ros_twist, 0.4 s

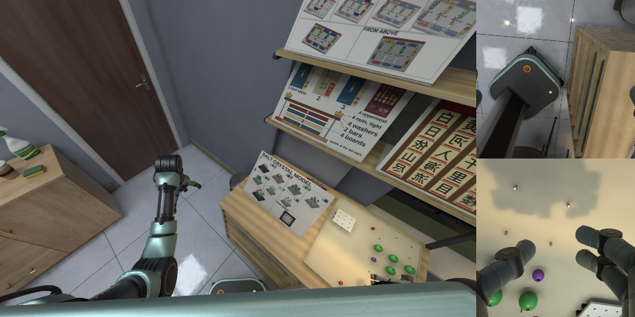R 142 -599 866, 20 -1 -98, 37 93 7, 34, tips 0 -26 146, 12 25 147, -12 25 147. L 475 212 1046, 0 0 -100, 73 -68 0, 126, tips 0 75 145, 12 -74 147, -12 -74 147. Base. Camera 130 -6 1699, 66 -3 -76, -4 -100 0

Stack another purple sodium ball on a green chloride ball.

right_twist: {linear: {x: -0.228, y: -0.039, z: -0.027}, angular: {x: 0.00, y: 0.04, z: 0.28}}
right_gripper: {position: 0.036}
right_thumb: {thumb_x: 0.000, thumb_y: -0.003, thumb_z: 0.000}
right_index: {index_x: 0.000, index_y: 0.003, index_z: 0.000}
right_middle: {middle_x: 0.000, middle_y: 0.000, middle_z: 0.000}
left_twist: {linear: {x: 0.000, y: 0.000, z: 0.000}, angular: {x: 0.00, y: 0.00, z: 0.00}}
left_gripper: {position: 0.126}
left_thumb: {thumb_x: 0.000, thumb_y: 0.000, thumb_z: 0.000}
left_index: {index_x: 0.000, index_y: 0.000, index_z: 0.000}
left_middle: {middle_x: 0.000, middle_y: 0.000, middle_z: 0.000}
cmd_vel: {linear: {x: 0.000, y: 0.000}, angular: {z: 0.000}}
